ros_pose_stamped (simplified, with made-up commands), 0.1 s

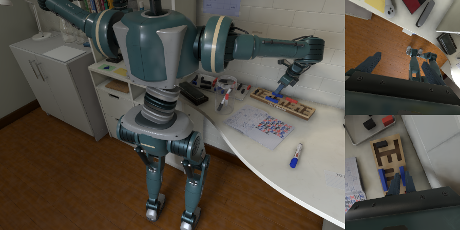R 477 -465 56, 14 31 -94, 92 -39 0, 14. L 313 337 355, 0 0 -100, 0 -100 0, 110. Base. Camera -684 -364 756, 71 33 -63, 38 -92 -5
right_pose: {position: {x: 0.4772, y: -0.4652, z: 0.0558}, orientation: {x: -0.823, y: -0.543, z: -0.143, w: 0.092}}
right_gripper: {position: 0.0144}
left_pose: {position: {x: 0.3131, y: 0.3371, z: 0.3545}, orientation: {x: -1.000, y: 0.000, z: 0.000, w: 0.000}}
left_gripper: {position: 0.1100}
base: {forward: 0.0000, left: 0.0000, turn_left: 0.000}

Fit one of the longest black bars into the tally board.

right_pose: {position: {x: 0.4762, y: -0.4453, z: 0.0621}, orientation: {x: -0.820, y: -0.549, z: -0.134, w: 0.090}}
left_pose: {position: {x: 0.3131, y: 0.3372, z: 0.3545}, orientation: {x: -1.000, y: 0.000, z: 0.000, w: 0.000}}
base: {forward: 0.0000, left: 0.0001, turn_left: 0.000}
